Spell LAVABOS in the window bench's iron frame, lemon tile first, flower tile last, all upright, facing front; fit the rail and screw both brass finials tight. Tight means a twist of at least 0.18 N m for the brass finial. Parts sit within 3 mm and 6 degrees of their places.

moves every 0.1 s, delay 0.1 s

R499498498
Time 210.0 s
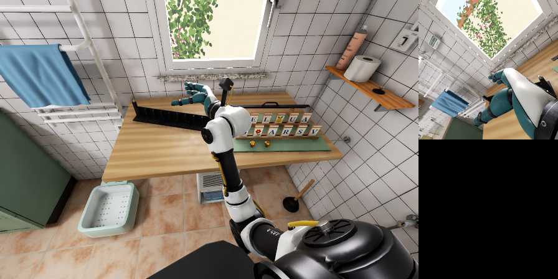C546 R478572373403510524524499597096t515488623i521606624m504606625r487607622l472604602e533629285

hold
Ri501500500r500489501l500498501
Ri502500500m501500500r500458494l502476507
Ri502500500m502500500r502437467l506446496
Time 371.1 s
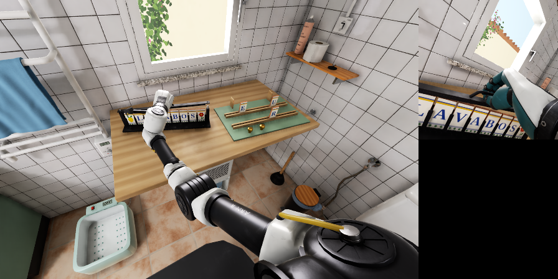C546 R446610413485573567511434574000t514542623i524550624m505550624r490543556l478542551e495604297

R500500498
R500500499
R499500499
R499499499m500493496
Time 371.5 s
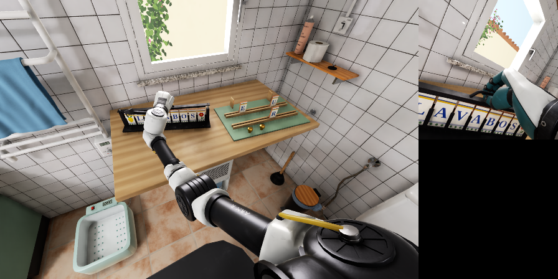C546 R447611413485573567511434574000t514542623i524550624m505550624r490543556l478542551e495604297

R499498500
hold
R499498500
R499498500
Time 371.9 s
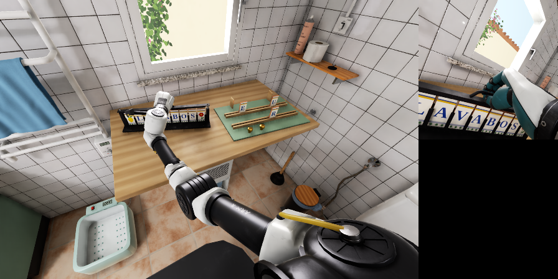C546 R446611414485573567511434574000t514542623i524550624m505550624r490543556l478542551e495604298

R499498501
hold
R499498500
hold
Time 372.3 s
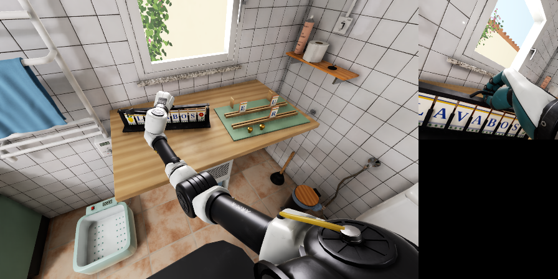C546 R446612415485573567511434574000t514542623i523550624m505550624r490543556l478542551e496603299

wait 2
R500498497t504511496i498494497m500492495
R501498496
R501499496
R501498497500500500500
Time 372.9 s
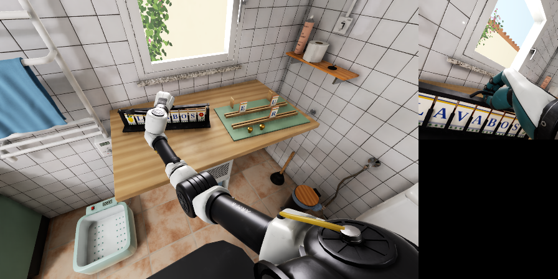C546 R446612415485573567511434574000t514542623i523550624m504550623r490543556l478542551e496604298

R500498497
hold
R500498497
R500497497
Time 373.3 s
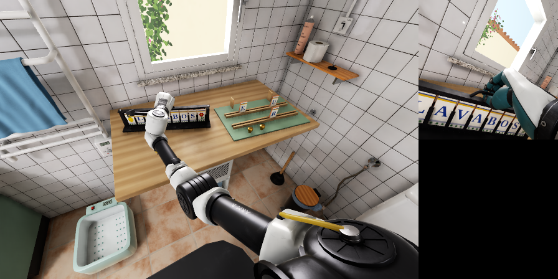C546 R447612414485573567511434574000t514542623i523550624m504550623r490543556l478542551e496604298

R500497497
hold
hold
R500498498
R500500498
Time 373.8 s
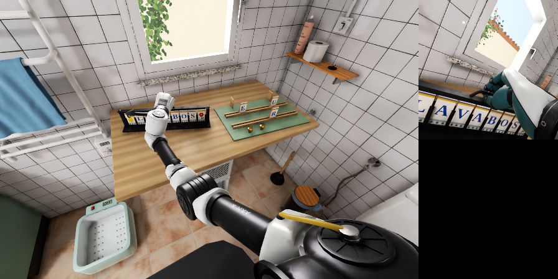C546 R447613414485573567511434574000t514542623i523550624m504550623r490543556l478542551e496604298

R500501498
R500502498
R500501498
Rt503511496m501492494
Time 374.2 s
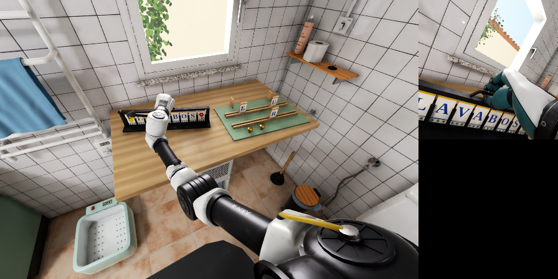C546 R447614414485573567511434574000t514542623i523550624m504550623r490543556l478542551e496605298

hold
hold
Rt501505499i499497499m500496498
Rt499500500i500499500m499500500
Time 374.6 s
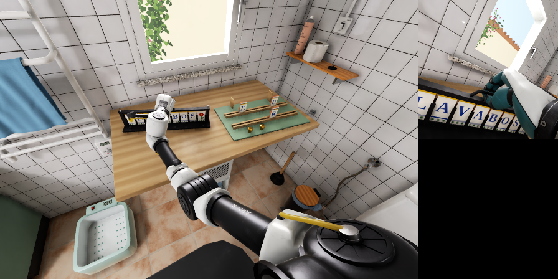C546 R447614414484573567511434574000t515542623i523551624m505550623r490543556l478542551e496605298

R500496498t500497500i500502500m499502500
R500495497t500495500i500504500m499504500
R501494496t500491500i501509500m500508500r500499502l500499501
R500494496t501490501i500509501m500510501r500498505l500498505
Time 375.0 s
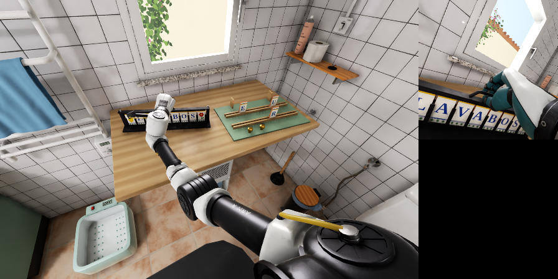C546 R447613414485573567511434574004t514537623i523556624m504555624r490543556l478541551e496605298

Rt501490501m502508501r500499504l500499504
Rt501492501m502504501r500498506l501498504
Ri500502500r500499505l501499504
Rt500494501r500499504l501499504
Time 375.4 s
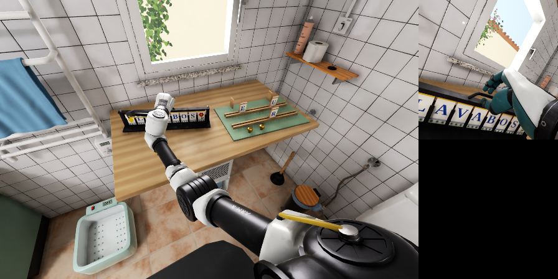C546 R447612414485573567511434574017t515531623i523562625m506563625r490541563l479539557e496605298

Rr500500502
R501495496t500490501i500504500m500503500r500500502
R501487491
R501476485t500490501
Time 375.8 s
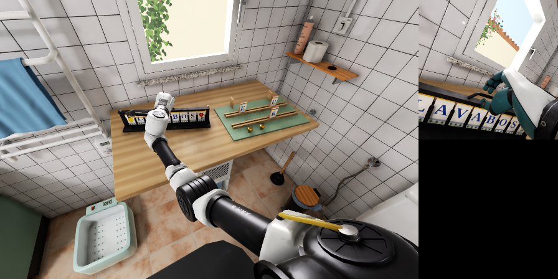C546 R447611412485573567511434574026t515524624i523566625m506565625r490540566l479539559e496606296

R501466481t500499501
R501468483t500505500
R501480490t500507500
hold
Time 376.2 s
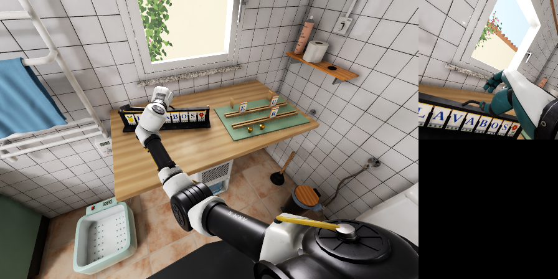C546 R448601407484573567511434574026t515525625i523566625m506566625r490541566l479539559e493607292

hold
hold
hold
Rt499496501i500506502m500497498
Rt499484502i498519503m499485486
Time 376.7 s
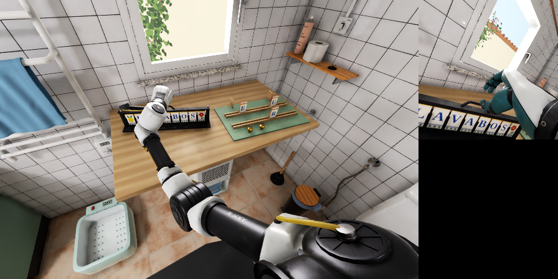C546 R448601407485573567511434574024t515527625i523567625m506566625r490541566l479539559e493606292

Rt499471501i495529501m499480470
Rt501469498i495529497m500482461
Rt501476496i494520495m501492469
Ri496510497m501500482
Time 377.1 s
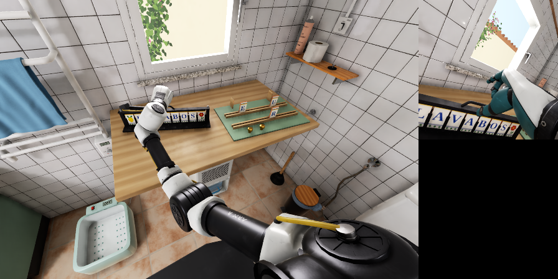C546 R448601407485573567511434574060t515497625i518599626m505543588r490541566l479539559e493606292

Rm500501492
Rm500500496
hold
R503498499500499500500t500510502i500495502m500500499
